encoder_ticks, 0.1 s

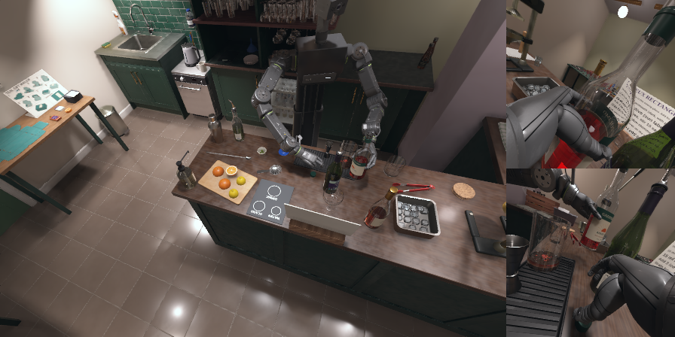R joints 80 33 -114 69 -13 26 114, 598 -71 91, -10 43 -90, 65 71 27, 58, tips 12 4 104, 20 75 105, 5 75 105, -8 34 56, -18 33 50. L joints 36 25 -35 85 13 -30 103, 701 115 207, 54 -77 -33, -82 -57 -3, 70, tips 12 4 104, 17 -83 106, 3 -74 106, -12 -76 102, -23 -79 90. Torso joints 923. Base. Camera 1430 -316 1141, -61 -8 -79, 0 99 -10
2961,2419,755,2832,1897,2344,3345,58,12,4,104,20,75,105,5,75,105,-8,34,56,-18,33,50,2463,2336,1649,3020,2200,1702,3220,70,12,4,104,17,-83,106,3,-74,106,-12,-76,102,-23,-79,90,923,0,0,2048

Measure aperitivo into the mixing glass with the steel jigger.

2909,2522,820,2997,1975,2212,3381,58,12,4,104,20,74,105,6,74,105,-8,34,55,-18,33,49,2463,2338,1649,3026,2201,1696,3221,55,20,-54,94,17,-56,108,4,-56,102,-12,-74,103,-23,-79,90,924,0,0,2048
